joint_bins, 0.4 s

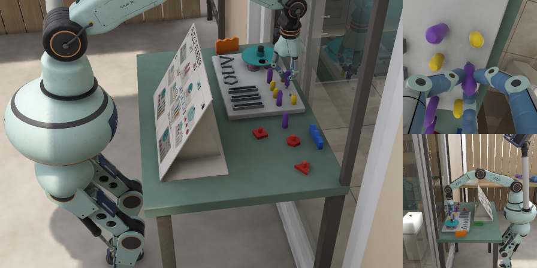R joints -6 55 58 0 57 23, 647 76 76, 3 2 -100, 96 -29 2, 12, tips 0 -14 146, 11 7 146, -13 7 146. Torso joints 284. Base. Camera 219 -1295 978, 7 77 -63, 99 -12 -3

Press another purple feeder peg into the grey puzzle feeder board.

129 132 128 130 122 126 36 128 133 124 123 125 122 134 125 122 128 128 128 128
